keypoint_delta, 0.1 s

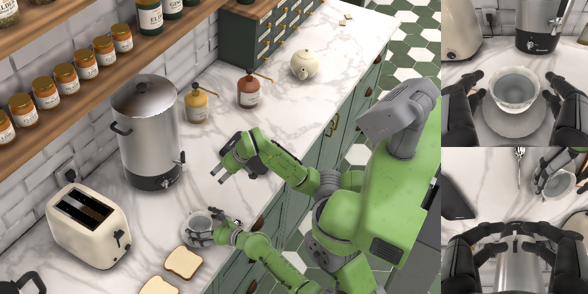R 11 1310 1158, -37 88 29, -61 0 -79, 24, tips 18 -20 130, 18 19 129, -18 19 129, -18 -19 129. L -61 1460 1049, -74 34 58, 62 0 78, 105, tips 18 60 147, 18 -60 147, -18 -60 147, -18 60 147. Camera 1526, 0 72 70, 100 0 0

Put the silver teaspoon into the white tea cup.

R500502500495499494503499505t500504499i500494498m500494498r500506498 L492470498499499502497499492t500500500i500500500m500499500r500501500
